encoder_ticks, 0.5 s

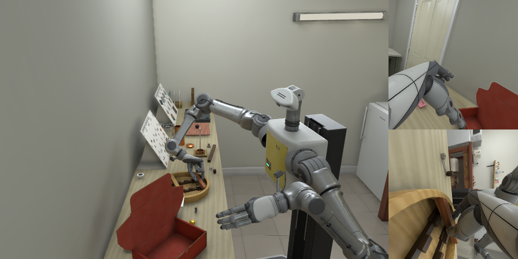R joints 87 71 -120 96 -28 81 -15, 439 -240 46, -12 70 -70, -99 -15 2, 7, tips 16 34 134, 17 65 135, 7 48 68, -11 47 60. L joints -11 62 51 130 -112 63 -107, 479 433 309, 70 -51 -50, -69 -67 -28, 104, tips 9 10 133, 25 -112 135, 6 -113 135, -11 -113 131. Torso joints 675. Base. Camera 752 1268 948, -18 -91 -37, -98 20 -2
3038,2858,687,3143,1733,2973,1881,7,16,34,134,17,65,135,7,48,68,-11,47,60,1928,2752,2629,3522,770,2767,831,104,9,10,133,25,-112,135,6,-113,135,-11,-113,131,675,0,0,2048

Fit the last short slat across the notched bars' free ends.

3019,2812,678,3085,1770,3041,1898,0,16,48,130,19,53,132,7,48,68,-11,46,61,1927,2751,2630,3522,770,2767,831,104,9,10,133,25,-112,135,6,-113,135,-11,-113,131,675,0,0,2048
